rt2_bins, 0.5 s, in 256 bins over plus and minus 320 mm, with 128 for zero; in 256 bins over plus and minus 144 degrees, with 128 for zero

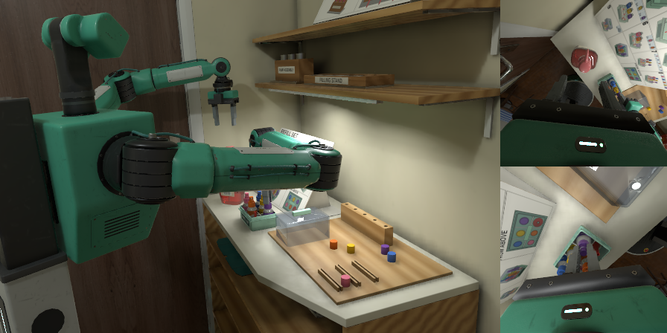R 611 -34 897, 1 0 -100, -94 -34 -1, 13. L 697 253 1129, 1 -1 -100, 33 -94 1, 64. Base. Camera -316 -936 1347, 67 70 -25, 71 -70 -6

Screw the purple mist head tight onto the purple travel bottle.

0 127 128 125 128 128 99 255 128 128 128 128 128 128 107 128 128 128
